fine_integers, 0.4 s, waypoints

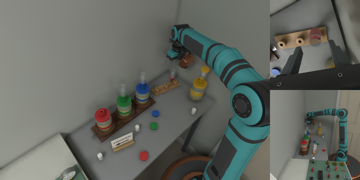R 566 -380 927, 0 1 -100, -32 -95 0, 55. Camera 194 389 1595, 46 -50 -73, -75 -67 -2
56628,-38020,92709,-30957,5059,44,5542

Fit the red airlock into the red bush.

56655,-38151,87217,-30906,5471,5,5542
